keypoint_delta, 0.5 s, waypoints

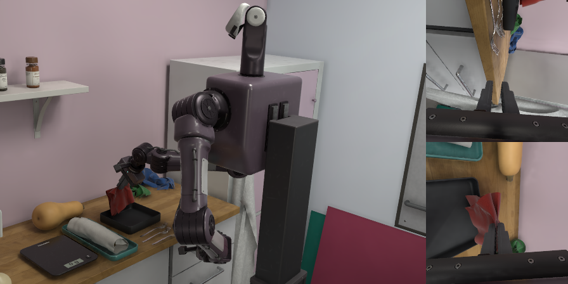R -323 690 1718, -47 79 39, -64 -61 47, 2. L -9 795 1541, -25 21 94, -5 -98 20, 14. Base. Camera 1708, 2 27 96, 100 -6 0

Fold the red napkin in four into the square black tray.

R502514498503502498498496502 L500500500500500500500500500 B500500500
